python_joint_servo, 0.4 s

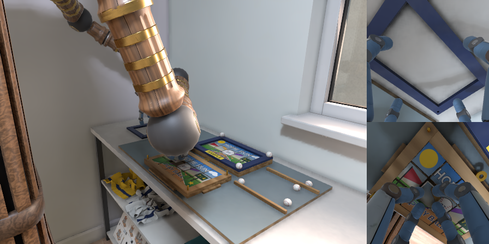R joints 35 19 -88 101 19 -102 147, 461 48 66, -1 -1 -100, 0 -100 1, 27, tips 0 -23 178, 26 -1 179, 1 24 179, -24 2 178. L joints 64 71 -120 77 76 -57 -67, 638 507 56, 1 0 -100, 0 100 0, 171, tips 0 96 179, 95 0 179, 0 -95 179, -95 0 179. Torso joints 534. Base. Camera -49 -713 488, 55 78 -31, 82 -58 0
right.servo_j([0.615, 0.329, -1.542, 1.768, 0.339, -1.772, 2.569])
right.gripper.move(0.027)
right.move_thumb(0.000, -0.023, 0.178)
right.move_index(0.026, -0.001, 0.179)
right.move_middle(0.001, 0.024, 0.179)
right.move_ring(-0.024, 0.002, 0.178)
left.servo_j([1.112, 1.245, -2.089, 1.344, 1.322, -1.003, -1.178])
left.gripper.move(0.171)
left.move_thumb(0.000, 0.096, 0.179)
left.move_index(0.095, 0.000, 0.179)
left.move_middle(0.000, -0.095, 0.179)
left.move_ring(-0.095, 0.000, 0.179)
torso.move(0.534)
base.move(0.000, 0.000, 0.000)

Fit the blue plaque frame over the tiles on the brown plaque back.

right.servo_j([0.628, 0.326, -1.553, 1.766, 0.331, -1.757, 2.564])
right.gripper.move(0.012)
right.move_thumb(0.000, -0.008, 0.169)
right.move_index(0.002, 0.000, 0.165)
right.move_middle(0.000, 0.001, 0.165)
right.move_ring(-0.001, 0.000, 0.165)
left.servo_j([1.112, 1.244, -2.088, 1.343, 1.323, -1.003, -1.180])
left.move_index(0.096, 0.000, 0.179)
left.move_ring(-0.096, 0.000, 0.179)
